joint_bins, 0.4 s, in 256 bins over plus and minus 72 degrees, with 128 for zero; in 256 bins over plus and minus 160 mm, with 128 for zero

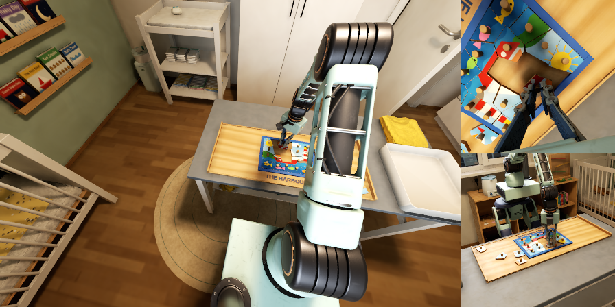R joints -2 50 -6 94 7 36 27, 562 -19 38, 0 0 -100, 56 83 0, 11. Torso joints 363. Base. Camera -11 149 727, 54 11 -83, 20 -98 0

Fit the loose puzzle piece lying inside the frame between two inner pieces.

128 126 128 129 128 130 128 0 128 128 128 128
